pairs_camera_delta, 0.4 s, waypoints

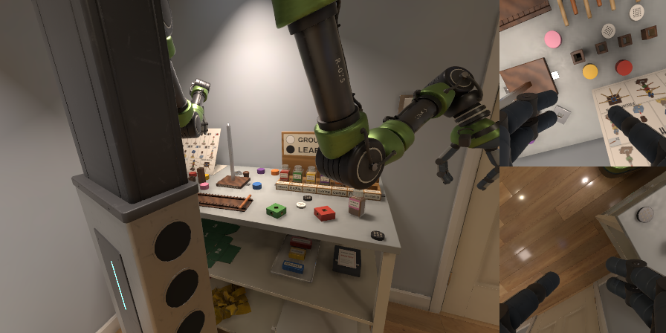R 540 34 575, 6 95 31, -62 -20 75, 47, tips 0 -32 145, 12 31 146, -12 31 147. L -273 -190 1250, 6 95 31, -70 -18 69, 51, tips 0 35 146, 12 -33 146, -12 -33 146. Base. Camera 478, -6 -95 -31

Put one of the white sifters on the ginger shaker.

R: position x=-3 y=-2 z=-1 rotation rx=+0.1 ry=+0.1 rz=-0.1 grip=+1 index index_x=+0 index_y=+0 index_z=+0 | L: position x=-3 y=+1 z=+0 rotation rx=-0.1 ry=+0.0 rz=-0.1 thumb thumb_x=+0 thumb_y=+0 thumb_z=+0 index index_x=+0 index_y=+0 index_z=+0 middle middle_x=+0 middle_y=+0 middle_z=+0 | base forward=+5 left=-9 turn_left=+1.7
